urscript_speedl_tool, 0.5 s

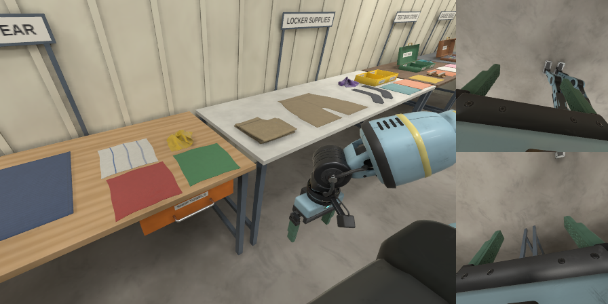R 218 480 345, 1 100 0, -90 1 -44, 110. L -474 478 14, -1 100 0, 90 0 44, 110. Base. Head -26 34. Camera 1451, 0 56 83, 100 0 0

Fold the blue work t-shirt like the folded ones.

speedl(in_tool([0.000, 0.000, 0.000, 0.00, 0.00, 0.00]), a=5) # right
rq_move(0) # right
speedl(in_tool([0.000, 0.000, 0.000, 0.00, 0.00, 0.00]), a=5) # left
rq_move(0) # left
set_base([0.048, 0.111, 0.025])
set_head([0.00, 0.00])
